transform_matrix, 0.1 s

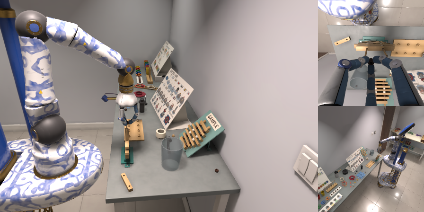R 336 138 211, 0 0 -100, 49 87 0, 12, tips 0 -14 146, 12 7 146, -13 7 146. Base. Camera 340 -676 701, 15 88 -45, 99 -14 5
matrix: -0.871 0.491 -0.002 0.336 0.491 0.871 0.002 0.138 0.002 0.001 -1.000 0.211; gripper: 0.012; thumb: 0.000 -0.014 0.146; index: 0.012 0.007 0.146; middle: -0.013 0.007 0.146
base: 0.000 0.000 0.000

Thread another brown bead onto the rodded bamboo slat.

matrix: -0.869 0.495 -0.001 0.339 0.495 0.869 -0.013 0.121 -0.005 -0.011 -1.000 0.208; gripper: 0.000; thumb: 0.000 -0.006 0.142; index: 0.002 0.003 0.141; middle: -0.003 0.001 0.141
